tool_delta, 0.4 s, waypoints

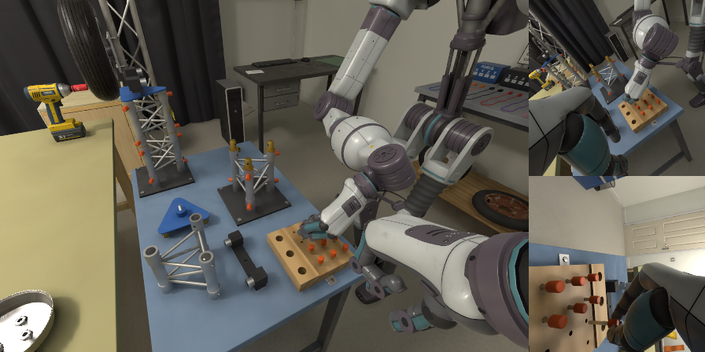R 105 488 433, -59 71 38, -54 0 -84, 0, tips 22 44 153, 25 73 155, 9 54 85. L 151 307 152, 0 100 0, 36 0 -93, 11, tips 21 -36 153, 23 -81 155, 8 -54 92. Base. Camera 1283, 0 60 80, 100 1 0

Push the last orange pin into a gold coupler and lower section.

R430480461495520498500t501509497i501491497m500500495 L500500501499500500499t500500500i500500500m500500500 B500500500
